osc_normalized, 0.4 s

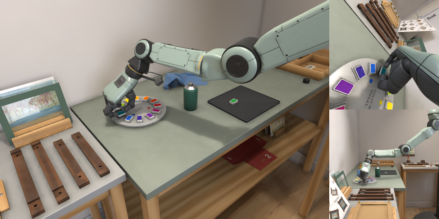R 826 123 27, 28 -12 -95, 26 97 -4, 12, tips 22 33 129, 24 77 131, 8 53 82, -13 49 73. Base. Camera 162 601 530, 57 -63 -53, -76 -65 -5

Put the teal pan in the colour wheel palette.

[0.002, 0.001, -0.014, 0.026, 0.118, 0.012, 1.00, 0.000, 0.000, 0.000, 0.000, 0.000, 0.000, 0.000, 0.000, 0.000, 0.000, 0.000, 0.000, 0.000, 0.000, 0.000]
